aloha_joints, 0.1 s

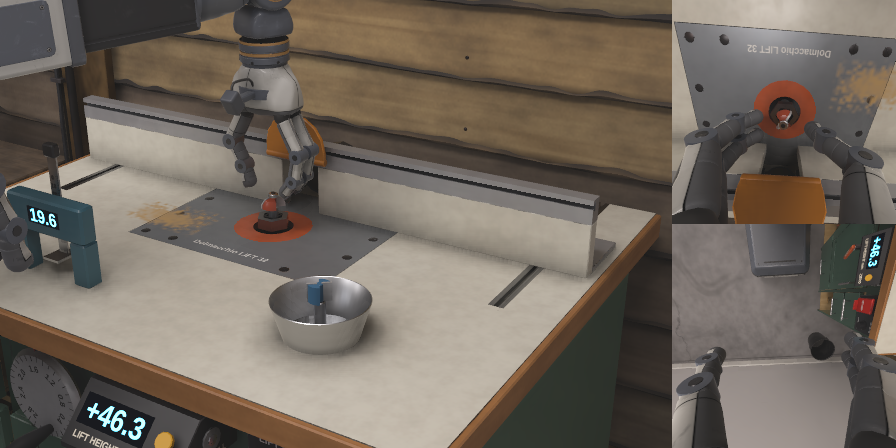R joints -24 115 100 0 -115 -66, 484 20 258, 0 0 -100, 0 100 0, 126, tips 0 -75 146, 12 74 147, -12 74 147. L joints 68 93 117 1 -93 -68, 250 666 65, 1 -1 -100, -100 -2 -1, 45, tips 0 32 146, 12 -31 146, -12 -31 147. Torso joints 676. Camera 950 -250 504, -50 77 -40, 84 54 -1
[1.194, 1.615, 0.117, 0.016, -1.622, -1.178, 0.36, 0.000, 0.032, 0.146, 0.012, -0.031, 0.146, -0.012, -0.031, 0.147, -0.411, 2.000, 0.100, -0.001, -2.001, -1.160, 1.00, 0.000, -0.075, 0.146, 0.012, 0.074, 0.147, -0.012, 0.074, 0.147, 0.676]

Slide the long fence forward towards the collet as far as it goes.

[1.194, 1.654, 0.116, 0.017, -1.661, -1.052, 0.36, 0.000, 0.032, 0.145, 0.012, -0.031, 0.146, -0.012, -0.031, 0.146, -0.411, 2.000, 0.100, 0.000, -2.001, -1.160, 1.00, 0.000, -0.075, 0.146, 0.012, 0.074, 0.147, -0.012, 0.074, 0.147, 0.676]
